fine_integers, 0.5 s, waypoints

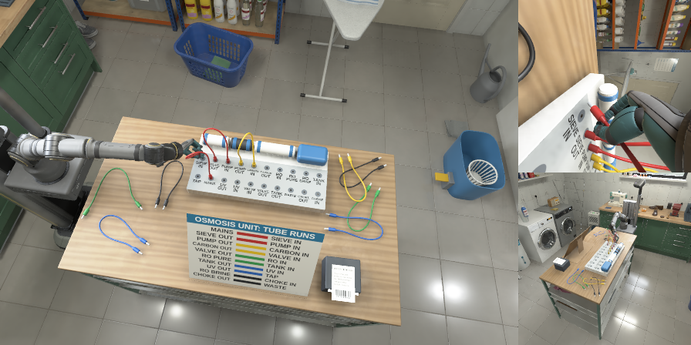R 719 99 83, 70 -4 -72, 5 100 0, 0, tips 13 33 103, 14 42 103, 6 38 53. Base. Camera 1011 -502 1191, -5 45 -89, 99 14 2
71852,9886,8335,639,23693,-246,0,1338,3269,10275,1443,4166,10317,572,3769,5275,0,0,0

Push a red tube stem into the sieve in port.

72051,10154,7717,674,23717,-268,0,1289,3412,10421,1406,4195,10485,472,3669,6275,8,-17,0
